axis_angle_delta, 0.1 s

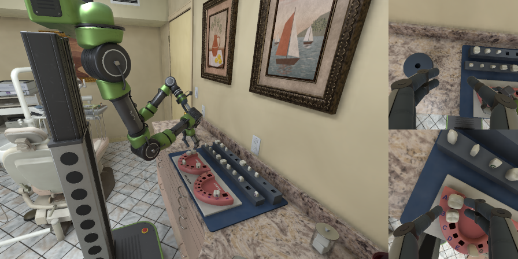R 495 54 97, 21 2 -98, 53 -84 10, 39, tips 0 -29 145, 12 28 146, -12 28 146. L 550 221 268, 50 0 -87, -1 -100 -1, 52, tips 0 35 145, 12 -34 147, -12 -34 147. Base. Camera 108 -921 634, 35 86 -37, 93 -38 1

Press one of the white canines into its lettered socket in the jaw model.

right position: 3.3 1.5 0.6; rotation: 0.06 -0.15 0.99 12.2; gripper: 4.0; thumb: 0.0 0.0 0.0; index: 0.0 0.0 0.0; middle: 0.0 0.0 0.1
left position: 0.1 0.0 -0.1; rotation: 0.09 0.16 -0.98 0.2; gripper: 5.2; thumb: 0.0 0.1 0.0; index: 0.0 0.0 -0.1; middle: 0.0 0.0 -0.1
base: 0.0 0.0 0.0
